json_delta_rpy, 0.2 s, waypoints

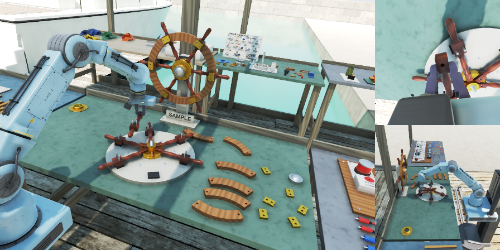R 680 -69 127, 13 8 -99, 26 -96 -4, 21. Base. Camera -250 -608 651, 84 26 -48, 34 -94 8

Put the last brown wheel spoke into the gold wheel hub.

{"arm": {"position": {"x": -47.6, "y": -42.9, "z": 1.0}, "rotation": {"roll": 1.0, "pitch": 0.2, "yaw": 5.0}, "grip": 0.00}, "base": {"forward": 0.0, "left": 0.1, "turn_left": 0.0}}
